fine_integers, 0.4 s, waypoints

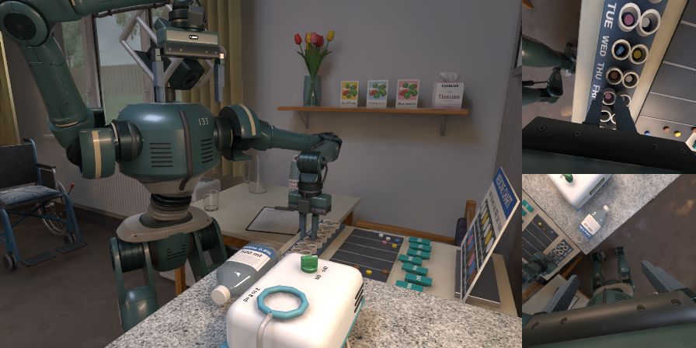R 347 -63 1284, 0 0 -100, 0 -100 0, 110. L 327 278 901, 0 0 -100, 90 44 0, 22. Base. Camera 999 -333 1287, -81 54 -23, 56 83 0
34664,-6345,128436,-31404,10,-1,11000,32723,27772,90148,16656,26600,43,2164,0,0,0

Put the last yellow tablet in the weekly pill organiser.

34666,-6346,128434,-31404,9,0,11000,33560,27837,91253,16656,26597,48,2164,-25,-1,1
